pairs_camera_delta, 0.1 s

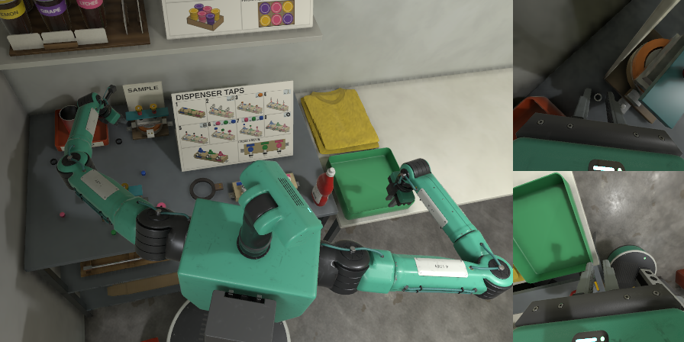R 486 109 1504, -10 52 85, 15 85 -51, 17. L -570 -221 1757, 25 15 96, 74 60 -29, 27. Base. Camera 1453, 10 -52 -85

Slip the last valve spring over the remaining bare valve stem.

R: position x=+0 y=+0 z=+0 | L: position x=+0 y=+0 z=+0 rotation rx=+0.1 ry=+0.0 rz=+0.0 grip=-17 | base forward=+0 left=+0 turn_left=+0.0
